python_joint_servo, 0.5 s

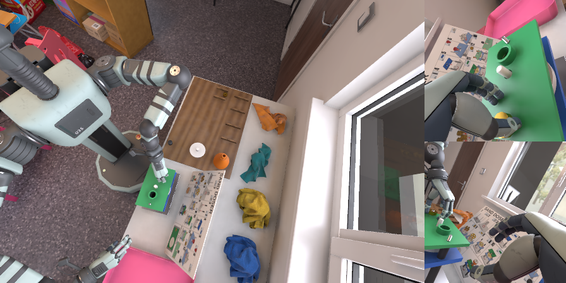R joints 106 54 37 71 -38 -61 -52, 532 -242 1006, -15 65 -75, 48 71 52, 50, tips 13 8 105, 20 71 105, 5 71 105, -8 34 55. L joints 107 30 72 121 54 24 -34, 454 35 930, 0 0 -100, -86 51 0, 35, tips 19 -14 105, 20 -60 105, 5 -61 105, -8 -34 55. Torso joints 728. Base. Camera 677 -4 1829, -14 33 -93, 79 61 10
right.servo_j([1.855, 0.940, 0.654, 1.244, -0.663, -1.070, -0.902])
right.gripper.move(0.050)
right.move_thumb(0.013, 0.008, 0.105)
right.move_index(0.020, 0.071, 0.105)
right.move_middle(0.005, 0.071, 0.105)
right.move_ring(-0.008, 0.034, 0.055)
left.servo_j([1.859, 0.530, 1.257, 2.116, 0.949, 0.421, -0.592])
left.gripper.move(0.035)
left.move_thumb(0.019, -0.014, 0.105)
left.move_index(0.020, -0.060, 0.105)
left.move_middle(0.005, -0.061, 0.105)
left.move_ring(-0.008, -0.034, 0.055)
torso.move(0.728)
base.move(0.000, 0.000, 0.000)

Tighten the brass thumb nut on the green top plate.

right.servo_j([1.850, 0.942, 0.660, 1.238, -0.664, -1.075, -0.899])
left.servo_j([1.885, 0.609, 1.232, 2.190, 0.946, 0.433, -0.595])
left.gripper.move(0.030)
left.move_thumb(0.012, -0.018, 0.105)
left.move_index(0.020, -0.061, 0.105)
left.move_ring(-0.008, -0.034, 0.054)
torso.move(0.727)
base.move(0.000, 0.000, 0.001)
